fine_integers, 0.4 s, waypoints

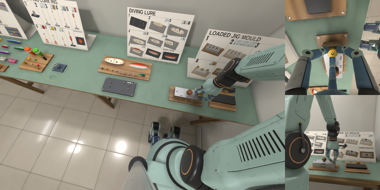R 327 -93 69, -1 0 -100, -82 57 0, 22, tips 0 -18 146, 16 10 146, -16 9 146. Base. Camera 36 221 624, 35 8 -93, 21 -98 0
32694,-9304,6855,14596,-27758,-11,2152,0,-1843,14616,1623,984,14564,-1640,932,14572,0,0,0

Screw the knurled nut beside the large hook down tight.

32686,-9257,6880,4216,-31084,-34,652,0,429,13300,-915,-630,12713,1014,-677,12669,2,-12,4
